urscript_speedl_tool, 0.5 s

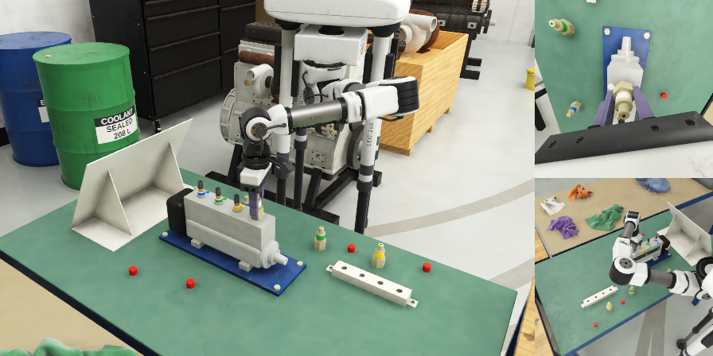R -21 619 967, 0 100 1, -28 1 -96, 32. Base. Camera 809, 1 48 87, 100 -1 0

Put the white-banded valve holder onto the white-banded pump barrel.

speedl(in_tool([-0.001, -0.002, 0.004, -0.01, -0.01, 0.77]), a=5)
rq_move(254)
set_base([0.000, 0.000, 0.000])
